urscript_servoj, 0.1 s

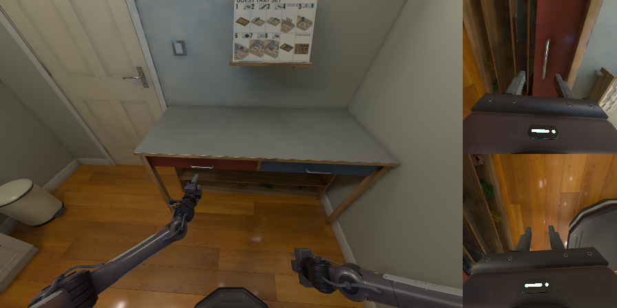R joints 20 71 -87 115 -2 -43 0, 302 -269 606, 37 0 -93, -93 -1 -37, 35. L joints 17 31 -56 77 33 -15 -47, 634 183 708, 96 -6 -27, 27 -2 96, 60. Torso joints 659. Base. Head 0 43. Camera 137 -1 1376, 73 0 -68, 0 -100 0
servoj([0.3575, 1.2421, -1.5119, 2.0015, -0.0433, -0.7554, 0.0014]) # right
rq_move(174) # right
servoj([0.2988, 0.5340, -0.9835, 1.3361, 0.5713, -0.2533, -0.8138]) # left
rq_move(117) # left
set_torso([0.659])
set_base([0.000, 0.000, 0.0000])
set_head([0.0012, 0.7500])

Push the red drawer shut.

servoj([0.3579, 1.2416, -1.5116, 2.0009, -0.0445, -0.7555, 0.0020]) # right
servoj([0.2178, 0.5863, -0.9973, 1.4389, 0.6450, -0.2552, -0.8440]) # left
rq_move(110) # left
set_base([0.000, 0.000, -0.0001])
